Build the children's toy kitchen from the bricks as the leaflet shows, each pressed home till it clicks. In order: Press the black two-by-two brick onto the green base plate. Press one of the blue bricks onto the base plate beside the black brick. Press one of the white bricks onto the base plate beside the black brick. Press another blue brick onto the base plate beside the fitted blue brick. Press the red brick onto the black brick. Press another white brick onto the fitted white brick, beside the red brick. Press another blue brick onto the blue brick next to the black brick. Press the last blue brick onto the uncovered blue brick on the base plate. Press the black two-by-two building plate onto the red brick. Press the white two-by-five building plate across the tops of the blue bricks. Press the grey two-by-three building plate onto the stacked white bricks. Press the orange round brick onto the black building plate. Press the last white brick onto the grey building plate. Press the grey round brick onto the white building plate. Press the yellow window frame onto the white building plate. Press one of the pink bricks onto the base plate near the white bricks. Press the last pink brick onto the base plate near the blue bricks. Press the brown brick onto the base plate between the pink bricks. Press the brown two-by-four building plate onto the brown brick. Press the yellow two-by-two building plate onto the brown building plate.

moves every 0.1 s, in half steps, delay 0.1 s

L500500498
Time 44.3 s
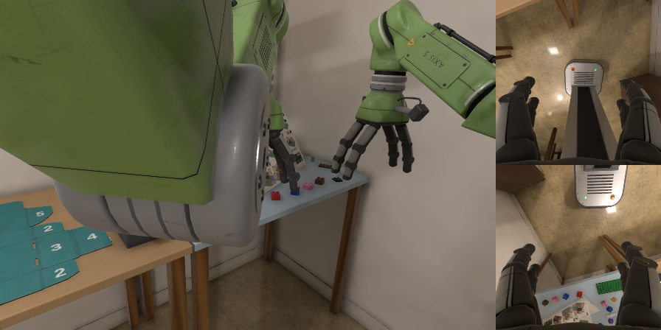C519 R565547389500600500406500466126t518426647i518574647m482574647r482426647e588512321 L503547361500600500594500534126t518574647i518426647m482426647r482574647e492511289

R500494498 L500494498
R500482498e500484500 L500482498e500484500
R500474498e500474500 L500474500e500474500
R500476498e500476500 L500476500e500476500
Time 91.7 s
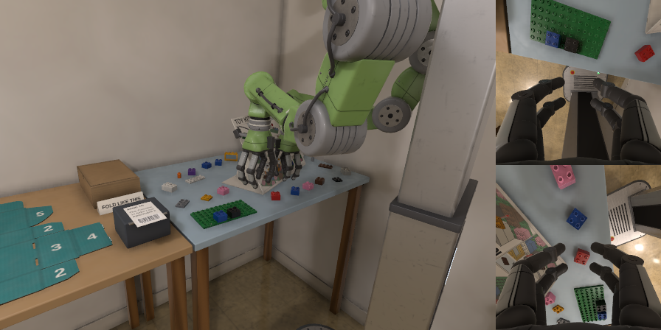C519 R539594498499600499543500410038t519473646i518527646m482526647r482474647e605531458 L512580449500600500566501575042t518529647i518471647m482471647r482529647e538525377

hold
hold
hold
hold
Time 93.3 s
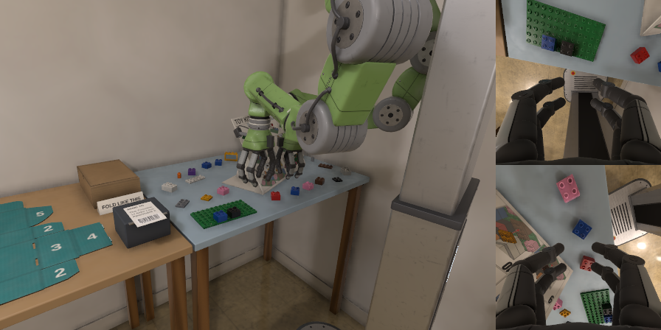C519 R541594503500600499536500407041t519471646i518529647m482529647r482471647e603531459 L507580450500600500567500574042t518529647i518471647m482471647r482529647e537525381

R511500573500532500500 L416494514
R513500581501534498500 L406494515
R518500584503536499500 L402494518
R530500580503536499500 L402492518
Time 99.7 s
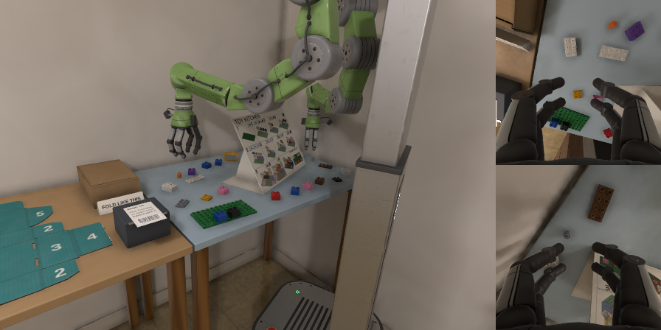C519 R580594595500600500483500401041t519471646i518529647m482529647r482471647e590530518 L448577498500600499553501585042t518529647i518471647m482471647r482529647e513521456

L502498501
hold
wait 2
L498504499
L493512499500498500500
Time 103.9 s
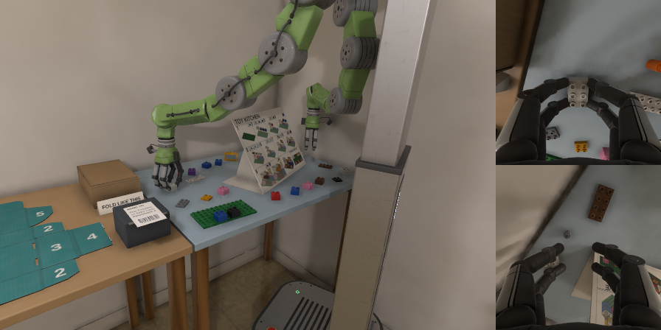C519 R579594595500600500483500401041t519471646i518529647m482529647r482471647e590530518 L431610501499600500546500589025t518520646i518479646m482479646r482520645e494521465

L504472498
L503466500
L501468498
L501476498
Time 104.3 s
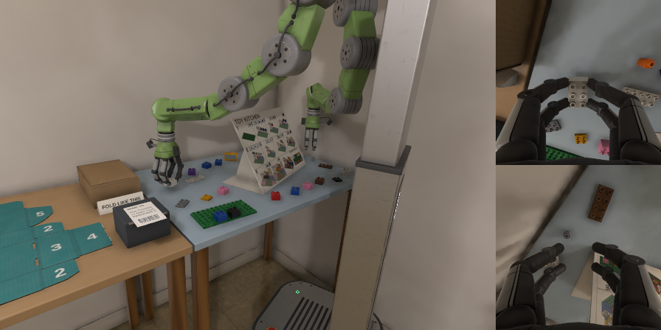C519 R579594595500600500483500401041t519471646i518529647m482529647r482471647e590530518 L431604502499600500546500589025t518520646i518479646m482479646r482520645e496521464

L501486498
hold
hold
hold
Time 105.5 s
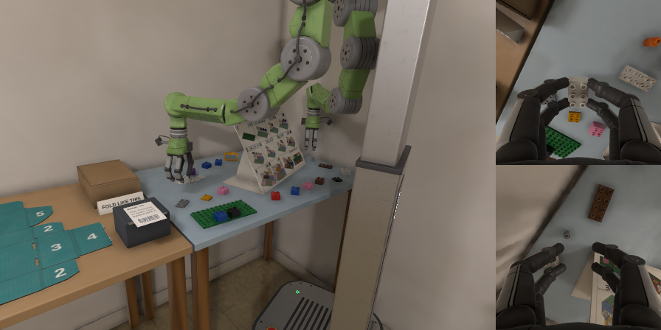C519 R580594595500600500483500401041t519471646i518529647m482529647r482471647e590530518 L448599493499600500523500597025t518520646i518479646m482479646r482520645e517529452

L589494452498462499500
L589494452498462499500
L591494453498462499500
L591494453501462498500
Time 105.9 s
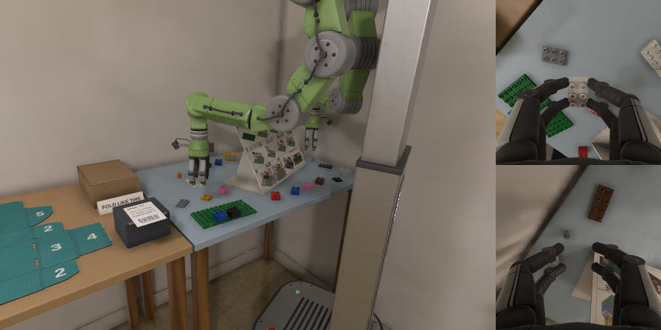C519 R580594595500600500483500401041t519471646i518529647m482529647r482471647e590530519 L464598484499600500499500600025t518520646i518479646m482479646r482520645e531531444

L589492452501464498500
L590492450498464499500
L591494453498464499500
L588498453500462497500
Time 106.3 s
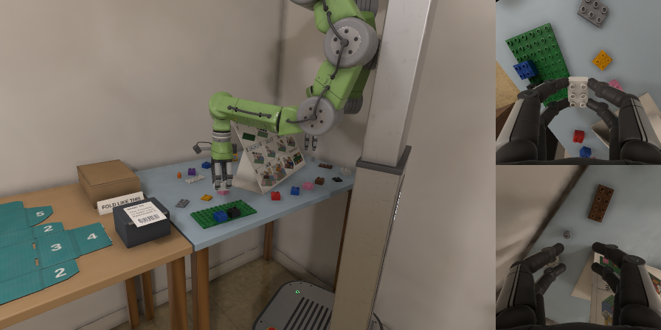C519 R580594595500600500483500401041t519471646i518529647m482529647r482471647e590530519 L486596473499600500468500595025t518520646i518479646m482479646r482520645e554528430

L580508457500466497500
L570522462500470500500
L550536474500480500500
L531544484498488499500
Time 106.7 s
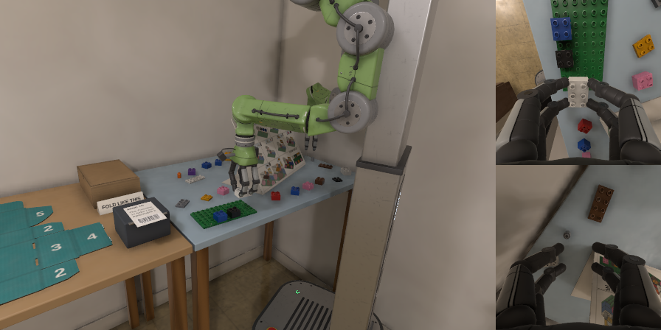C519 R580594595500600500483500401041t519471646i518529647m482529647r482471647e590530519 L503599464499600500446500584025t518520646i518479646m482479646r482520645e566524420

L514540493
L504528498500498500500
L498514499
hold
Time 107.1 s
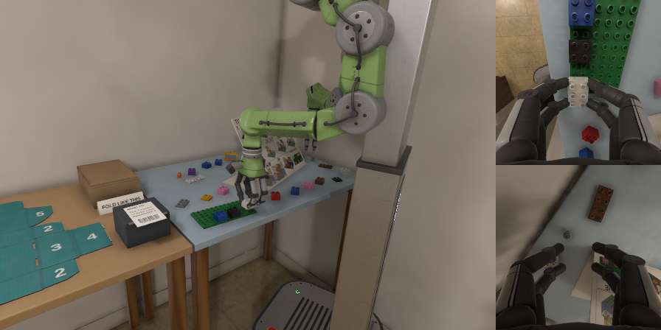C519 R580594595500600500483500401041t519471646i518529647m482529647r482471647e590530519 L506606463500600500443500582025t518520646i518479646m482479646r482520645e566525419

L501500498
hold
hold
hold
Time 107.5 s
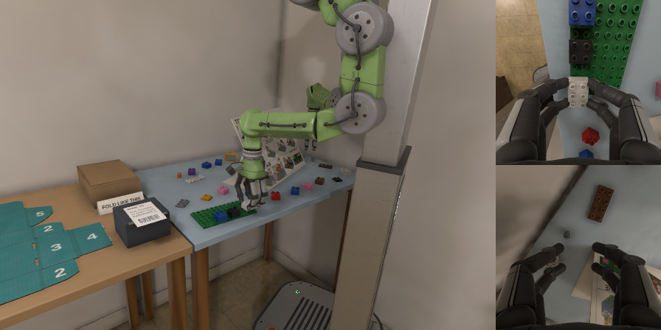C519 R580594595500600500483500401041t519471646i518529647m482529647r482471647e590530519 L506606463500600500443500582025t518520646i518479646m482479646r482520645e566525419

hold
hold
L499500502
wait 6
L497500497
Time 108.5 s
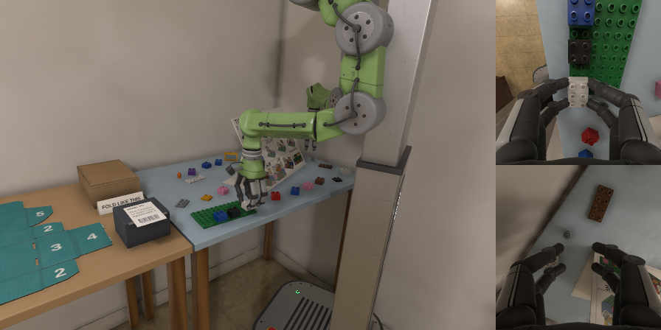C519 R580594595500600500483500401041t519471646i518529647m482529647r482471647e590530519 L506606463500600500443500582025t518520646i518479646m482479646r482520645e566525419

L495500496500502500500
L494500495
L494500495500504500500
hold
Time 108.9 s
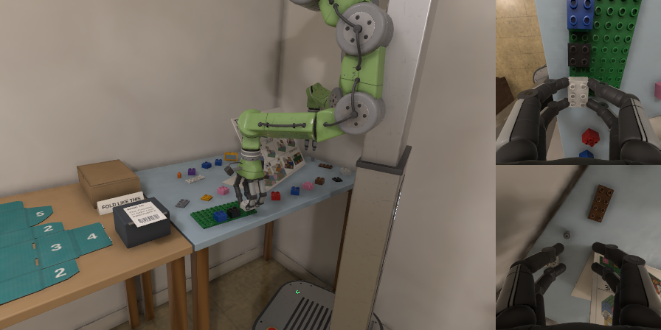C519 R580594595500600500483500401041t519471646i518529647m482529647r482471647e590530519 L504606462500600500444500583025t518520646i518479646m482479646r482520645e566525421

Li500540478r500463481
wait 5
L501502498
L501504498
L501506498
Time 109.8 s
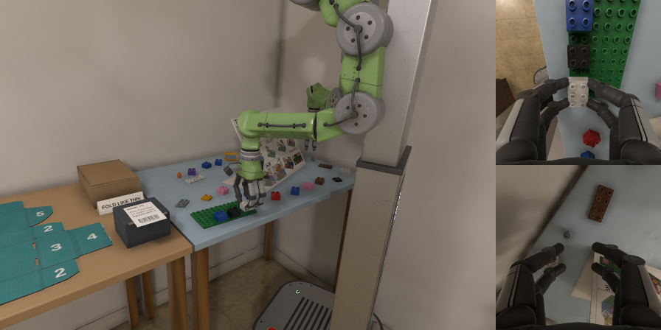C519 R580594595500600500483500401041t519471646i518529647m482529647r482471647e590530519 L504607462500600500445500583025t518520646i518479646m482479646r482520645e567525421

L500506500
L498506499
L498506499
hold
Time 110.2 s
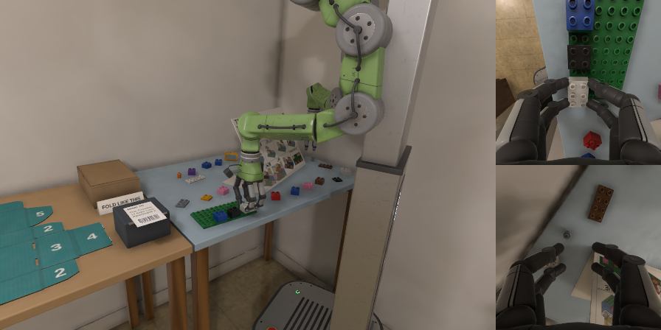C519 R580594595500600500483500401041t519471646i518529647m482529647r482471647e590530519 L504608462500600500445500583025t518520646i518479646m482479646r482520645e566525421

L498502499
L500502500
hold
L502504501
L500504503
L497504500
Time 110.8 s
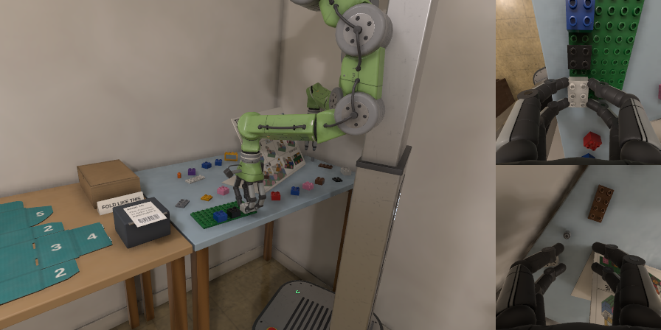C519 R580594595500600500483500401041t519471646i518529647m482529647r482471647e590530519 L505608462499600500445500583025t519520646i518479646m482479646r482520645e566525421

hold
L498508499
L498512499
L500516500
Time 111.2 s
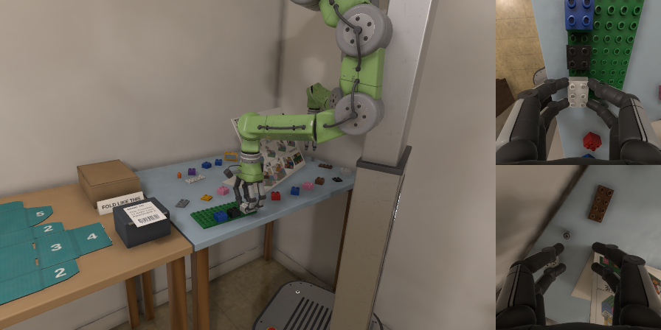C519 R580594595500600500483500401041t519471646i518529647m482529647r482471647e590530519 L504609462500600500445500583025t518520646i518479646m482479646r482520645e566526421

L500520500
L500520497i500539479r500462480
L500524497
hold
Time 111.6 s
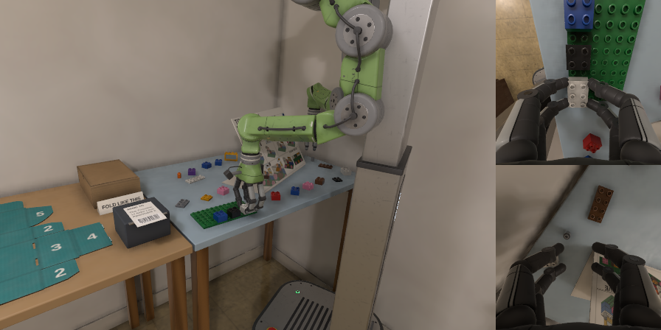C519 R580594594500600500483500401041t519471646i518529647m482529647r482471647e590530519 L504609462499600500445500583025t518519646i518479646m482479645r482520645e566526421

L500524497
hold
hold
L501512498t500486494i500522492m500521492r500479492
L501502498t500501500i500501500m500501500r500499500
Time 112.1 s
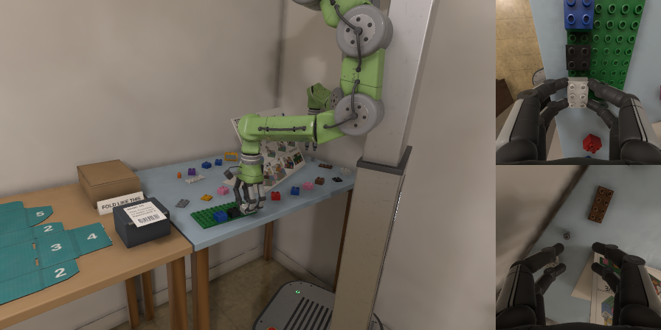C519 R580594595500600500483500401041t519471646i518529647m482529647r482471647e590531519 L504609462499600500445500583025t518519645i518479645m482479645r482520645e566526421

L500500500501500498500i500499500m500499500r500501500
L500500500t500501500i500499500m500499500
Lt500501500i500499500m500499500r500501500
Lt500502500i500499500m500499500r500501500
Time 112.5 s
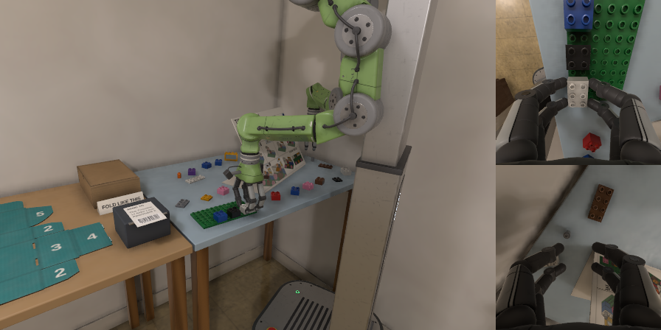C519 R579594595500600500483500401041t519471646i518529647m482529647r482471647e590531519 L504609462500600500445500583029t519522646i518476646m482477646r482522646e566526421

Lr500501500
Lr500501500
R499500502 L498498499
R496500507 L498492499
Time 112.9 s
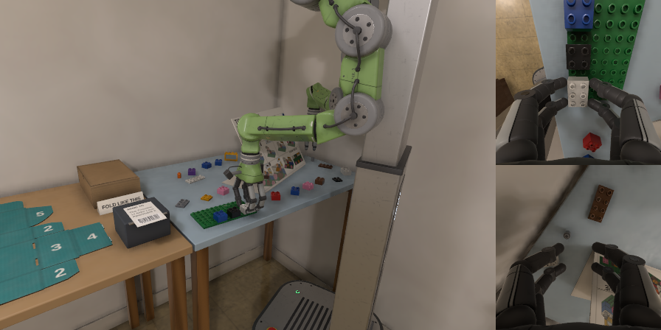C519 R580594595500600500483500401041t519471646i518529647m482529647r482471647e590530519 L504609462500600500445500583032t519523646i518475646m482476646r482523646e566526421

R493500518 L500482500t500501500i500499500m500499500r500501500
R488500537 L500464500t500502500r500502500
R480498556 L496450502t500502501m500498501r500502501
R464498572 L489448504t500502501
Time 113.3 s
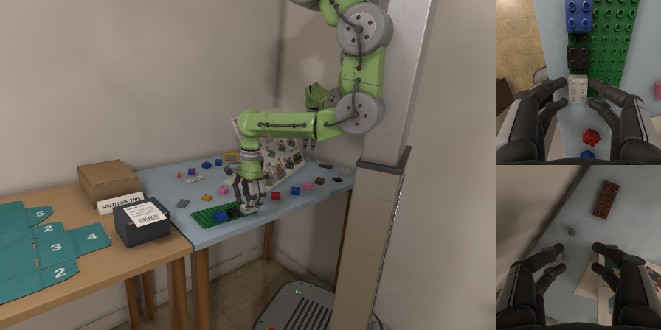C519 R578594599500600500483500401041t519471646i518529647m482529647r482471647e589531523 L504605462500600500445500583034t519524646i518475646m482475646r482524646e567525421

R448498582 L481454510m500499500
R434498583 L480468509
R424498580 L481482507
R417498572 L489492504
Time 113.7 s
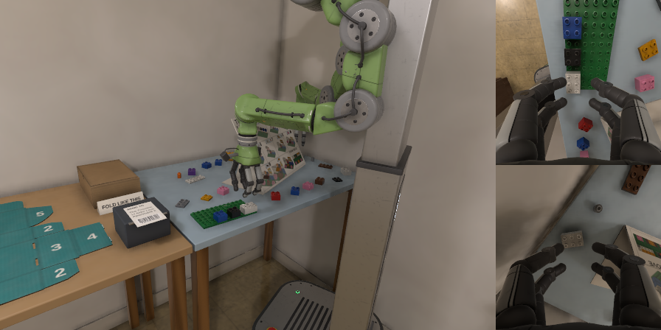C519 R568594615500600499483499401041t519471646i518529647m482529647r482471647e585530541 L501595464499600500445499583036t519526647i518474646m482474646r482526647e566524422

R414496566
R407496558 L500500497
R404496547
R399496525502504501500
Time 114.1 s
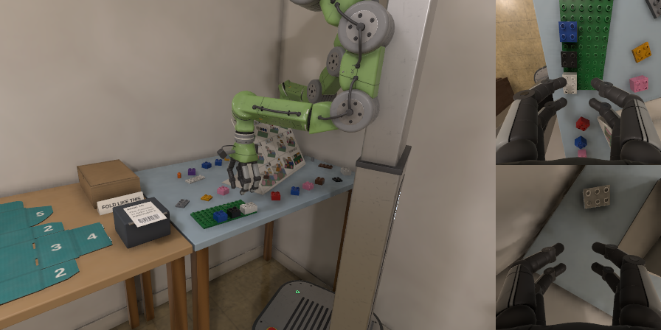C519 R546594632501600499483499401041t519471646i518529647m482529647r482471647e573524563 L499594464500600500445500583036t519526647i518474646m482474646r482526647e565524423

R397496503502512501500
R407498480502522501500
R420496465502532501500
R431496458502538501500
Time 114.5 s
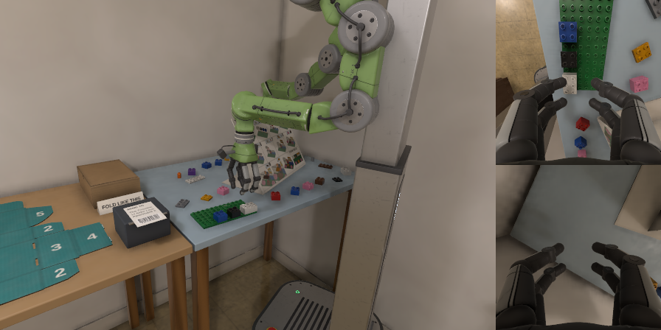C519 R525594631501600499471499404041t519471646i518529647m482529647r482471647e563520566 L499594465500600500445500583036t519526647i518474646m482474646r482526647e565524423

R436496455502538501500
R440500453502538501500
R441500452502538501500
R440498453499538502500
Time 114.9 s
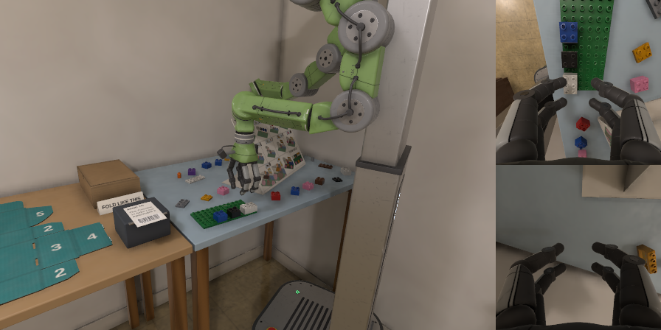C519 R511594622500600500445500416041t519471646i518529647m482529647r482471647e558521562 L500594464500600500445500583036t519526647i518474646m482474646r482526647e565524423

R439498452499538502500
R440498450500538500500
R443496450500538500500
R444496448500538500500
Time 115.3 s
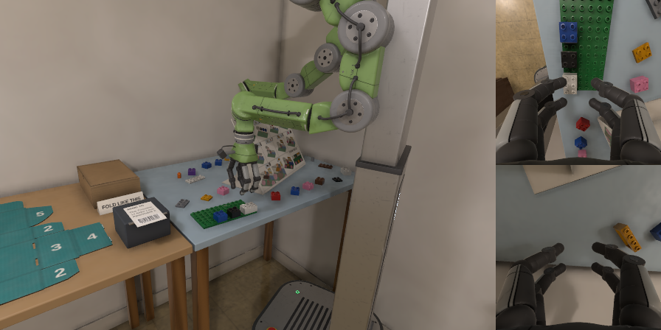C519 R499594613500600500426500433041t519471646i518529647m482529647r482471647e553521559 L499594464500600500445500583036t519526647i518474646m482474646r482526647e565524423

R444498448499538502500
R445498447500538503500
R448498444500538500500
R450498441500540500500
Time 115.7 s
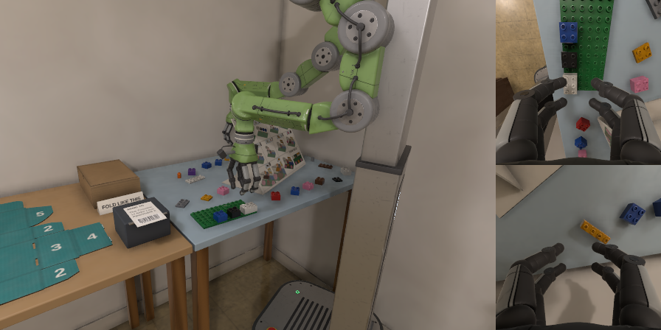C519 R485593600500600500408500460041t519471646i518529647m482529647r482471647e546519555 L499594464500600500445500583036t519526647i518474646m482474646r482526647e565524423

R453498440500538500500
R458502441499536502500
R462506445499532502500
R470518455500526500500
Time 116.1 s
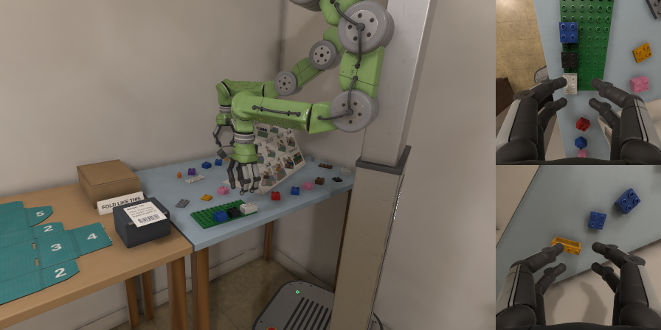C519 R475594587501600500401501487041t519471646i518529647m482529647r482471647e541518550 L499594464500600500445500583036t519526647i518474646m482474646r482526647e565524423

R477528465500522500500
R487528479500514503500
R493520489500508503500
R499510494
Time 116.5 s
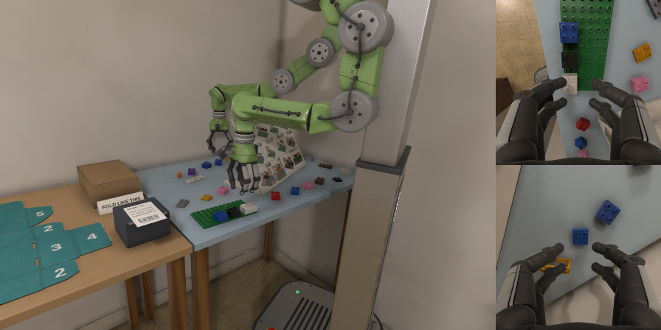C519 R470600581501600500400501500041t519471646i518529647m482529647r482471647e538517549 L499594464500600500445500583036t519526647i518474646m482474646r482526647e565524423

R500502497
hold
hold
hold
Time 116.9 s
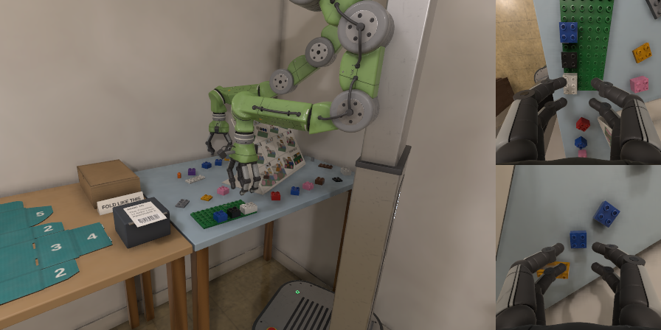C519 R470600581500600500400500501041t519471646i518529647m482529647r482471647e537517549 L499594464500600500445500583036t519526647i518474646m482474646r482526647e565524423

hold
hold
R504498501 L503498500
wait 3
R502504501
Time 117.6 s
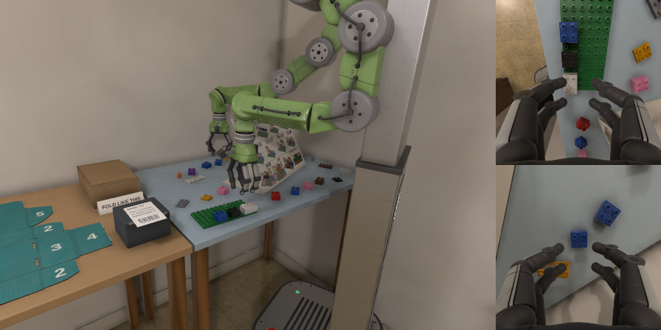C519 R470600581500600500400500501041t519471646i518529647m482529647r482471647e538517549 L500594464500600500445500583036t519526647i518474646m482474646r482526647e565524423

R502510501 L503500500
R500520500500498500500
R500528500
R501530498
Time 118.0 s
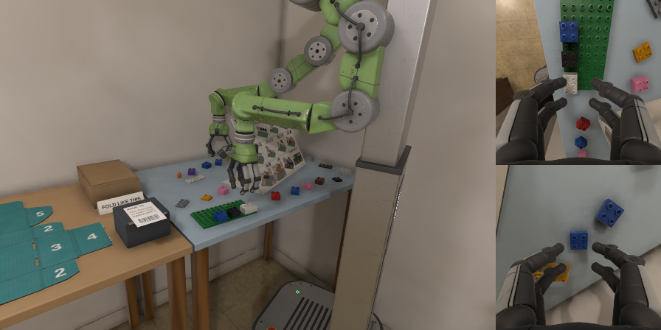C519 R470604581500600500400500500041t519471646i518529647m482529647r482471647e536516550 L500594464500600500445500583036t519526647i518474646m482474646r482526647e565524423

R501528498
R501520498
R503512500t500502500i500497500m500497500r500503500
R503504500t500504500i500495500m500495500r500505500
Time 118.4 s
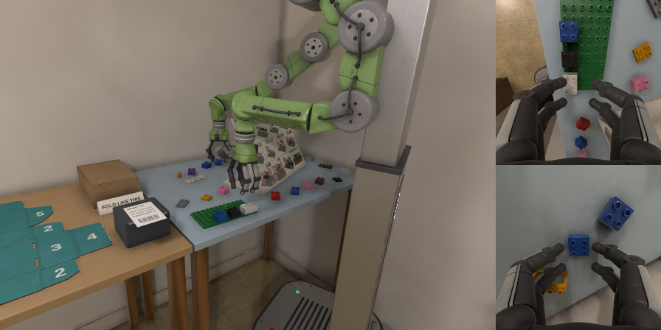C519 R470610581500600500400500500041t519471646i518529647m482529647r482471647e533513551 L500594464500600500445500583036t519526647i518474646m482474646r482526647e565524423

R503502500m500495500r500505500
Rt500504500i500495500m500495500r500505500
Rt500504500i500495500m500495500r500505500
Rt500504500i500495500m500495500r500505500
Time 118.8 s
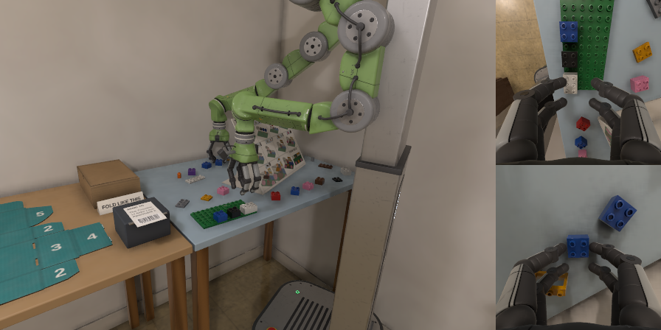C519 R470610581500600500400500500030t519476646i518523647m482523647r482478647e532512552 L500594464500600500445500583036t519526647i518474646m482474646r482526647e565524423

Rt500499500i500499500m500495500r500505500
R501498498t500499500m500495500r500505500
Rm500495500r500505500
Rm500495500r500505500
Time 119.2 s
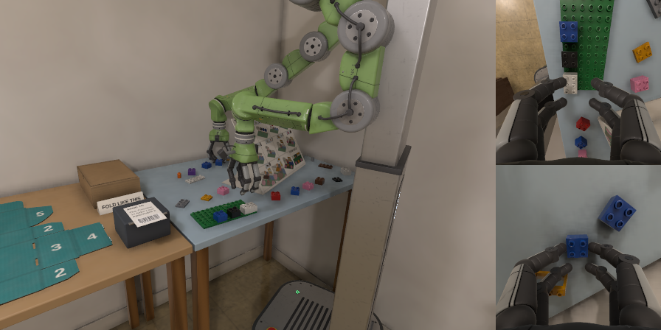C519 R470610581500600500400500500031t519476647i518522647m482518647r482483647e532512552 L500594464500600500445500583036t519526647i518474646m482474646r482526647e565524423

Rm500495500r500505500
Rm500495500r500505500
Rm500495500r500505500
Rm500495500r500505500
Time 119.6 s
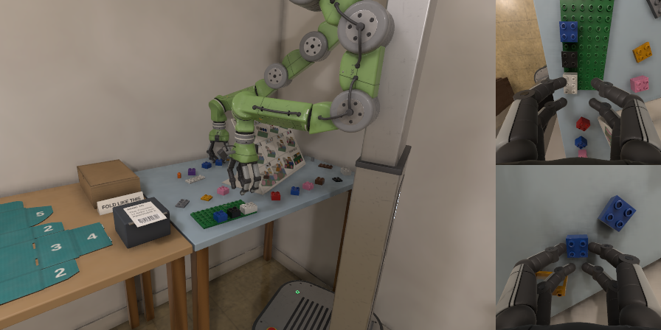C519 R470610581500600500400500500031t519476647i518522647m482512647r482488647e532512552 L500594464500600500445500583036t519526647i518474646m482474646r482526647e565524423

Rm500495500r500505500
Rm500494500r500505500
Rt500506498i500491497m500492496r500508496
Rt500517494i500475490m500478487r500522487
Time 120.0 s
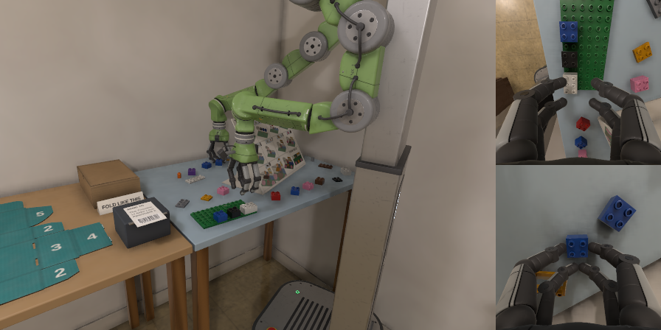C519 R470610581500600500400500500030t519476647i518522647m482507647r482493647e532512552 L500594464500600500445500583036t519526647i518474646m482474646r482526647e565524423

Rt500527488i500463480m500467475r500534475
R503492500t500529487i500461479m500465474r500535474
R503486500i500461478r500535474
R503478500r500535475
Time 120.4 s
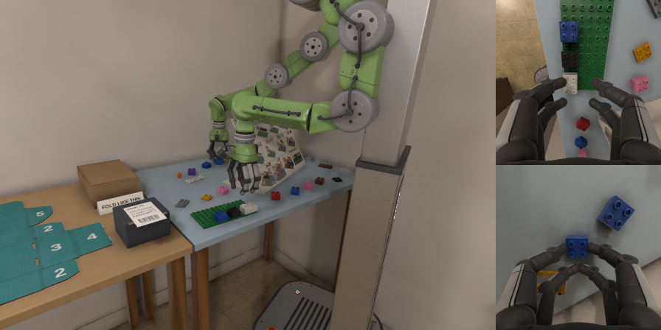C519 R470609581500600500400500500025t519478646i518519646m482505645r482495645e533513551 L500594464500600500445500583036t519526647i518474646m482474646r482526647e565524423

R501470498
R503466497
R503468500
R503476500
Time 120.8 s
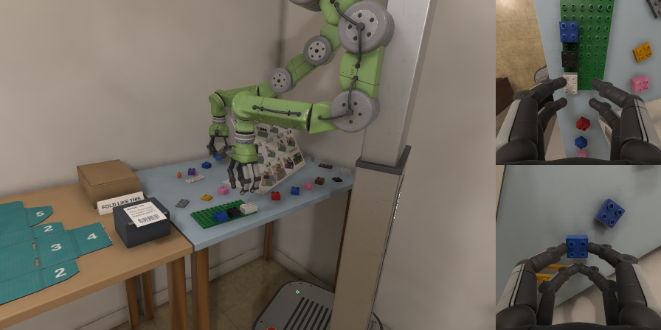C519 R470603581500600500400500500025t519478646i518519646m482505645r482495645e537517549 L500594464500600500445500583036t519526647i518474646m482474646r482526647e565524423

R503486500
R501492498
hold
hold
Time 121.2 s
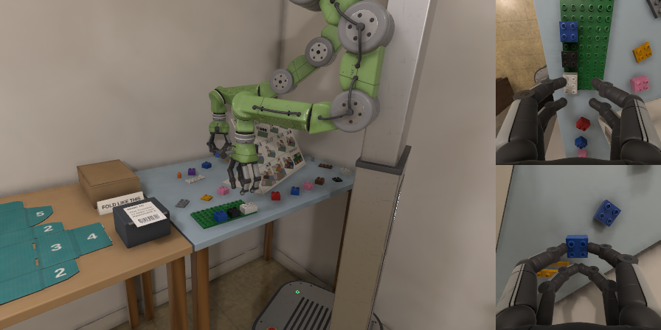C519 R470601581500600500400500500025t519478646i518519646m482505645r482495645e537517549 L500594464500600500445500583036t519526647i518474646m482474646r482526647e565524423

hold
R501496493500496500500
R497492482500492500500
R491486467500486500500
R486480452500480500500
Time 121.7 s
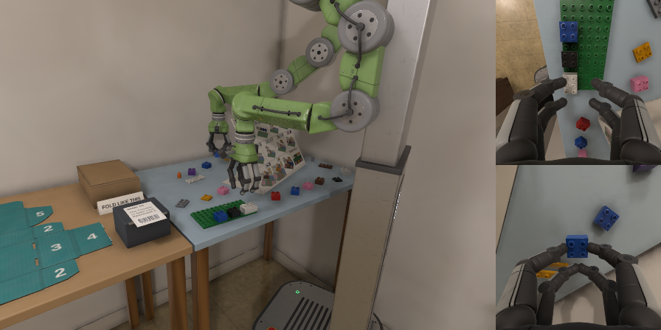C519 R469599577500600500400500494025t519478646i518519646m482505645r482495645e537518547 L500594464500600500445500583036t519526647i518474646m482474646r482526647e565524423

R478476432500474500500
R475478417500468500500
R473478410500464500500
R476480407498462499500
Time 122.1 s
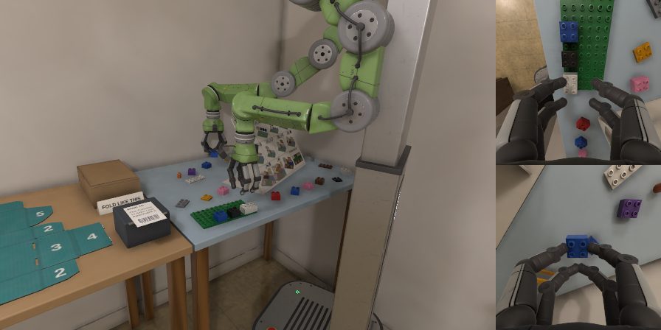C519 R464595560500600501404501472025t519478646i518519646m482505645r482495645e537519539 L500594464500600500445500583036t519526647i518474646m482474646r482526647e565524423

R477478408499462502500
R481480407499462502500
R485480405498462499500
R491480404498462499500
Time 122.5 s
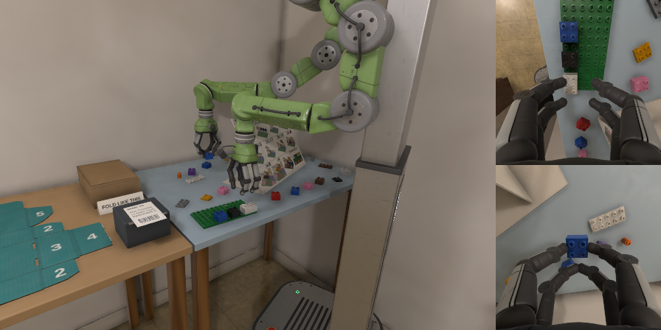C519 R459591540500600500416501446025t519478646i518519646m482505645r482495645e535518531 L500594464500600500445500583036t519526647i518474646m482474646r482526647e565524423

R499480403500462500500
R509480404499464502500
R520482413499466502500
R528484425498468499500
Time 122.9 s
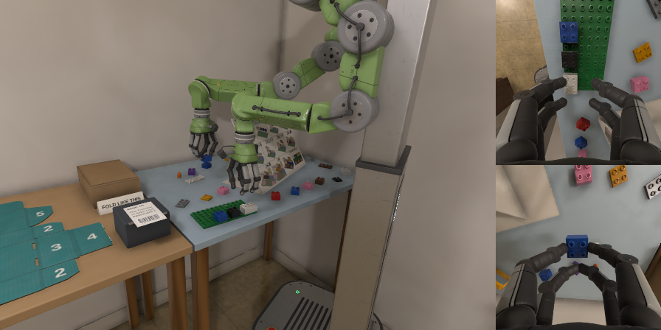C519 R460587520500600501434500425025t519478646i518519646m482505645r482495645e538520523 L500594464500600500445500583036t519526647i518474646m482474646r482526647e565524423

R531486440498472499500
R530488455500478500500
R526492469500486500500
R518494481498492499500
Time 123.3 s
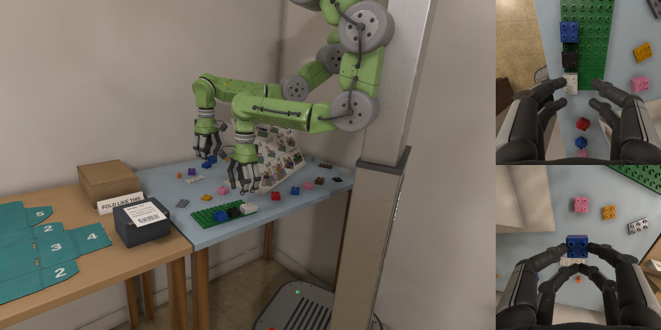C519 R466584509500600501448501415025t519478646i518519646m482505645r482495645e543522519 L500594464500600500445500583036t519526647i518474646m482474646r482526647e565524423

R510498490498494499500
hold
R503498500
hold
hold
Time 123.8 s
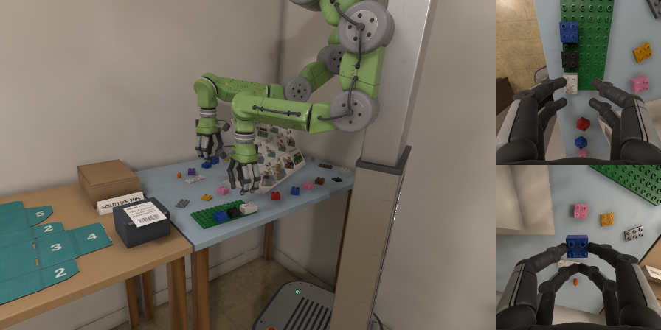C519 R467584508500600500450500413025t519478646i518519646m482505645r482495645e544522518 L500594464500600500445500583036t519526647i518474646m482474646r482526647e565524423

hold
B499502499
B494509496
B487519492
B481529488
